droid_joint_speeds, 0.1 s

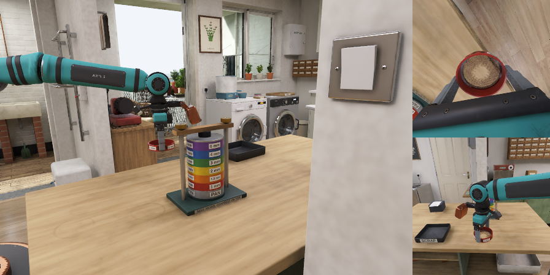R joints -25 13 86 0 81 1, 727 307 85, 0 0 -100, -40 92 0, 99. Base. Camera 1108 -622 342, -21 95 -23, 98 21 -2

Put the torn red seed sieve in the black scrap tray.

[0.00, 0.00, 0.00, 0.00, 0.00, 0.00, 0.19, -0.020, 0.277, -0.31]
